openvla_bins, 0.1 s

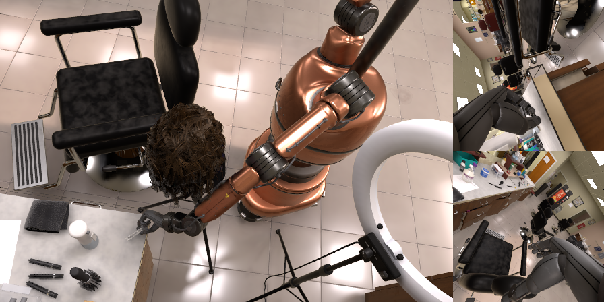R -45 -483 971, -13 44 89, -97 -25 -1, 81, tips 13 -10 103, 18 89 104, 3 90 105, -11 90 102. L -288 266 1208, -71 66 26, 59 75 -29, 1, tips 13 -30 104, 14 -50 105, 6 -38 53, -8 -36 47. Camera 2078, 13 -44 -89

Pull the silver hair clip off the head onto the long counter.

128 128 128 128 128 128 255 128 128 128 128 128 128 128 128 128 128 128 128 128 128 129 128 128 128 0 128 128 128 128 128 128 128 128 128 128 128 128
